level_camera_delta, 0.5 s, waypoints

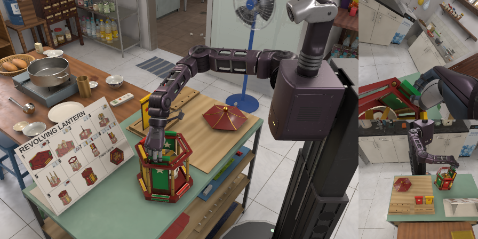R -77 819 817, -4 100 1, -13 1 -99, 8, tips 13 26 104, 20 47 105, 5 47 105, -8 34 53, -17 31 49. Base. Camera 1049, 0 62 78, 100 0 0

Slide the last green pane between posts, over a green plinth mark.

R499504501499501499492t501506498i499496499m500497499r500500500l500501500 B500500500
